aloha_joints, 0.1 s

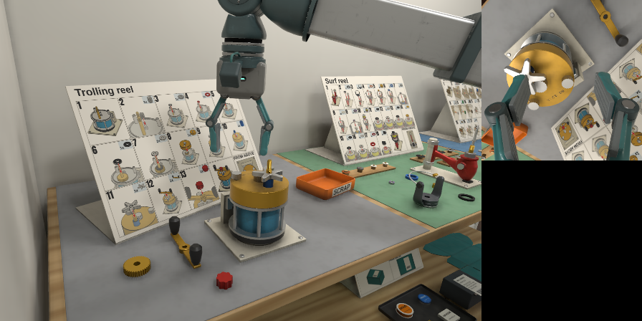R joints 45 103 162 166 0 -103 82, 589 -547 188, 0 0 -100, 80 -60 1, 67. Torso joints 566. Base. Camera 846 -104 336, -48 -82 -32, -87 50 3
[0.792, 1.804, 0.162, 0.166, 0.000, -1.797, 1.424, 0.70, 0.566, 0.000, 0.000, 0.000]

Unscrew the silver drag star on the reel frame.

[0.824, 1.817, 0.143, 0.147, 0.006, -1.817, 1.860, 0.70, 0.566, 0.000, 0.000, 0.000]
